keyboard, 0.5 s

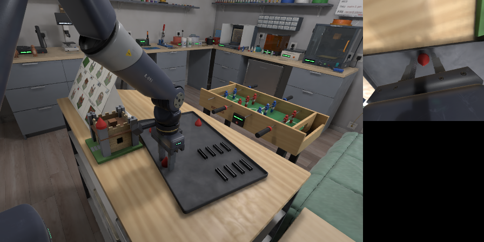R -24 411 454, 0 100 0, -60 0 80, 41. Base. Camera 429, 3 50 87, 100 -6 0

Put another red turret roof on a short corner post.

> x21
